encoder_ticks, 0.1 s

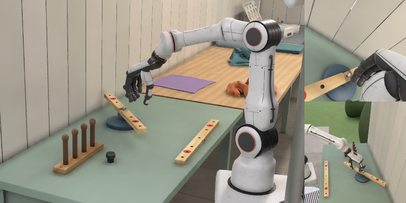R joints 37 -3 111 -3 41 -27, 522 -308 925, -1 -4 -100, 89 -45 1, 47, tips 21 32 177, 30 101 178, 6 100 178, -18 101 173, -39 104 155. Torso joints 326. Camera 226 1677 1548, 11 -95 -30, -99 -13 4
2472,2011,3308,2018,2514,1742,47,21,32,177,30,101,178,6,100,178,-18,101,173,-39,104,155,326

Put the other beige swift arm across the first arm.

2428,1970,3350,1824,2521,2033,47,21,31,177,30,101,178,6,100,178,-18,101,172,-39,104,155,326
